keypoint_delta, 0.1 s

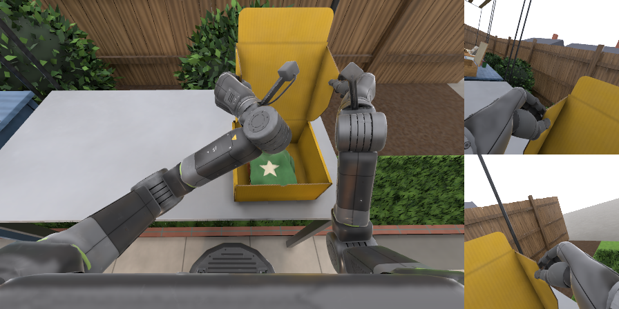R 271 295 435, -22 44 87, 88 -29 37, 0, tips 17 45 125, 21 62 127, 3 53 128, -12 56 121, -27 59 110. L 18 297 439, 20 45 87, 89 29 -36, 0, tips 19 -39 124, 22 -55 126, 5 -48 125, -13 -57 122, -28 -72 110. Base. Head 0 54. Camera 632, 0 82 57, 100 0 0

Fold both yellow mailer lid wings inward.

R498500502499501500499501500t499526488i500493498m504475485r500500500 L502500501502500499502501499t498478490i499512495m500514492r500500500l500500500 B500500500 E500499
